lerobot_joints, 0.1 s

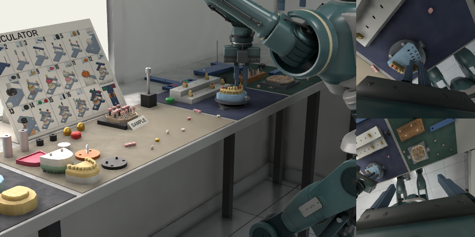R joints 143 39 -103 109 -45 97 -111, 325 -135 291, 0 0 -100, 0 -100 0, 110. L joints 130 34 -126 130 -69 63 34, 322 125 68, -1 0 -100, -73 -69 0, 13. Torso joints 273. Base. Camera -822 1534 553, 67 -67 -31, -70 -71 0
{"right_j1.pos": 143.0, "right_j2.pos": 38.5, "right_j3.pos": -102.6, "right_j4.pos": 109.3, "right_j5.pos": -44.6, "right_j6.pos": 97.3, "right_j7.pos": -110.8, "right_grip.pos": 100, "left_j1.pos": 130.2, "left_j2.pos": 33.5, "left_j3.pos": -125.6, "left_j4.pos": 129.9, "left_j5.pos": -68.9, "left_j6.pos": 62.5, "left_j7.pos": 34.0, "left_grip.pos": 12, "t1.pos": 272.7, "forward.pos": 0.0, "left.pos": 0.0, "turn_left.pos": 0.0}

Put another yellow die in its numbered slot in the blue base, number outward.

{"right_j1.pos": 143.0, "right_j2.pos": 38.5, "right_j3.pos": -102.6, "right_j4.pos": 109.3, "right_j5.pos": -44.6, "right_j6.pos": 97.3, "right_j7.pos": -110.8, "right_grip.pos": 100, "left_j1.pos": 129.5, "left_j2.pos": 33.3, "left_j3.pos": -126.0, "left_j4.pos": 130.0, "left_j5.pos": -69.9, "left_j6.pos": 61.9, "left_j7.pos": 34.5, "left_grip.pos": 7, "t1.pos": 272.7, "forward.pos": 0.0, "left.pos": 0.0, "turn_left.pos": 0.0}
